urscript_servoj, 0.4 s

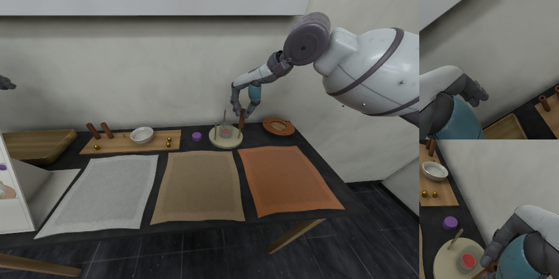R joints 114 57 -61 119 80 -75 19, 695 -165 146, 1 -1 -100, 76 65 0, 9, tips 21 42 152, 30 69 154, 6 74 154. L joints 80 68 0 105 71 -102 15, 659 558 259, 0 0 -100, -100 0 0, 119, tips 21 13 152, 30 -130 154, 6 -130 154. Torso joints 276. Base. Head -5 42. Camera 262 -7 412, 74 -6 -67, -9 -100 0
servoj([1.9870, 0.9965, -1.0588, 2.0716, 1.4009, -1.3119, 0.3310]) # right
rq_move(236) # right
set_thumb([0.021, 0.042, 0.152]) # right
set_index([0.030, 0.069, 0.154]) # right
set_middle([0.006, 0.074, 0.154]) # right
servoj([1.3954, 1.1932, -0.0047, 1.8395, 1.2340, -1.7765, 0.2571]) # left
rq_move(0) # left
set_thumb([0.021, 0.013, 0.152]) # left
set_index([0.030, -0.130, 0.154]) # left
set_middle([0.006, -0.130, 0.154]) # left
set_torso([0.276])
set_base([0.000, 0.000, 0.0000])
set_head([-0.0872, 0.7333])

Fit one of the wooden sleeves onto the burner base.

servoj([1.9686, 0.9999, -1.0628, 2.0770, 1.3851, -1.2982, 0.3310]) # right
rq_move(255) # right
set_thumb([0.021, 0.047, 0.151]) # right
set_index([0.030, 0.067, 0.154]) # right
set_middle([0.006, 0.070, 0.152]) # right
